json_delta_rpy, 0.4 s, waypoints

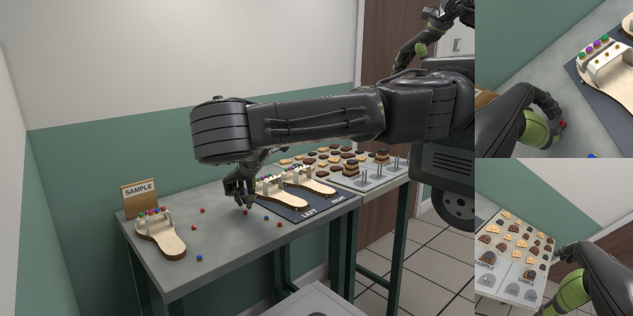R 394 -271 350, 0 0 -100, 100 0 0, 96, tips 15 -12 123, 21 106 124, 4 106 125, -13 107 122, -28 104 102. L 446 342 32, -1 -3 -100, -99 -14 1, 16, tips 15 -31 124, 24 -63 126, 7 -63 125, -10 -40 66, -21 -39 59. Camera -267 688 424, 86 -40 -30, -44 -90 -7

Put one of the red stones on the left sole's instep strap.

{"right": {"position": {"x": -0.1, "y": 0.2, "z": 0.1}}, "left": {"position": {"x": 0.1, "y": 3.7, "z": -17.3}, "rotation": {"roll": 0.0, "pitch": 0.1, "yaw": 0.5}, "thumb": {"thumb_x": -0.3, "thumb_y": 0.3, "thumb_z": 0.5}, "middle": {"middle_x": 0.0, "middle_y": -0.7, "middle_z": 0.1}, "little": {"little_x": 0.3, "little_y": 0.0, "little_z": 0.1}}}
